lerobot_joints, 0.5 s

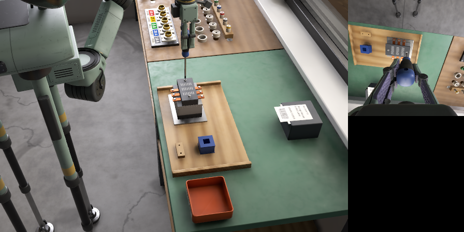R joints -59 117 53 102 51 115 -60, 584 -17 281, 0 -1 -100, 3 100 -1, 31. Torso joints 600. Base. Camera 219 -1094 1012, 20 69 -69, 96 -30 -1
{"j1.pos": -58.6, "j2.pos": 117.3, "j3.pos": 52.7, "j4.pos": 102.1, "j5.pos": 51.3, "j6.pos": 115.2, "j7.pos": -60.2, "grip.pos": 26, "t1.pos": 599.5, "forward.pos": 0.0, "left.pos": 0.0, "turn_left.pos": 0.0}

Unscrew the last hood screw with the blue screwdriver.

{"j1.pos": -58.3, "j2.pos": 116.6, "j3.pos": 52.1, "j4.pos": 102.8, "j5.pos": 51.4, "j6.pos": 115.9, "j7.pos": 8.4, "grip.pos": 18, "t1.pos": 600.4, "forward.pos": 0.0, "left.pos": 0.0, "turn_left.pos": 0.0}
